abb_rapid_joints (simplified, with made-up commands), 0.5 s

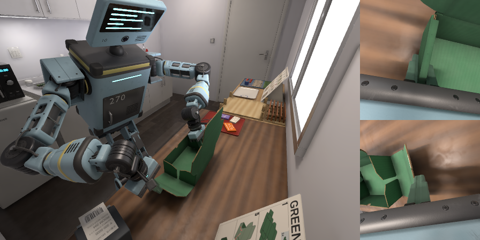R joints 80 44 -55 90 78 -75 31, 582 -224 91, 20 40 -89, 13 -92 -38, 0. L joints 114 28 -118 102 57 -63 96, 545 145 23, 41 7 -91, 15 -99 -1, 9. Torso joints 433. Base. Camera 879 -470 586, -55 68 -49, 78 63 0
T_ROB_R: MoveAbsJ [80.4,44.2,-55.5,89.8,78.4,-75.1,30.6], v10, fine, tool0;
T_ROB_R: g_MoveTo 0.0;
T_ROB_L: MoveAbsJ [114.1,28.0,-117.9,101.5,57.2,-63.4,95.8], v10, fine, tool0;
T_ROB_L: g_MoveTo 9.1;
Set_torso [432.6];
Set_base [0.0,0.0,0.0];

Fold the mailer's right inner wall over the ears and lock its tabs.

T_ROB_R: MoveAbsJ [82.1,41.5,-55.1,98.4,71.4,-72.7,43.2], v150, fine, tool0;
T_ROB_R: g_MoveTo 63.9;
T_ROB_L: MoveAbsJ [113.5,27.2,-118.6,100.8,55.8,-63.7,96.4], v10, fine, tool0;
T_ROB_L: g_MoveTo 0.0;
Set_base [-0.1,-0.1,0.0];
